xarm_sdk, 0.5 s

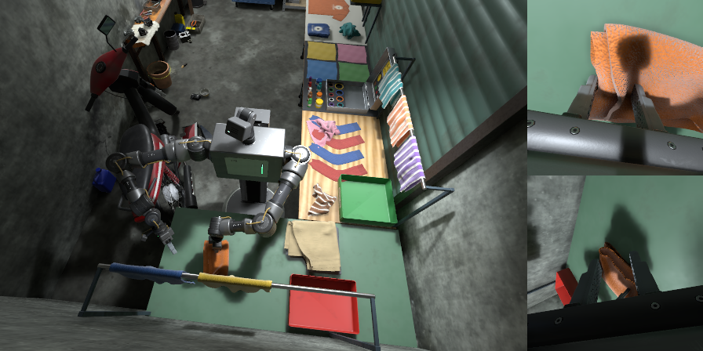R 533 -343 957, 58 43 -69, -40 -59 -70, 38. L 464 -149 820, 20 -13 -97, 96 21 17, 45. Base. Camera 769 122 2278, -48 -3 -88, -9 100 2
right.set_servo_cartesian([533.3, -342.5, 957.3, -134.7, -9.8, -44.3])
right.set_gripper_position(297)
left.set_servo_cartesian([464.5, -148.8, 819.7, 170.1, 9.9, 100.6])
left.set_gripper_position(346)
base.move(0.0, 0.0, 0.0)

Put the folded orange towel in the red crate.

right.set_servo_cartesian([533.5, -342.6, 957.1, -134.7, -9.8, -44.3])
left.set_servo_cartesian([473.2, -147.7, 816.9, 164.2, 9.3, 99.6])
left.set_gripper_position(218)
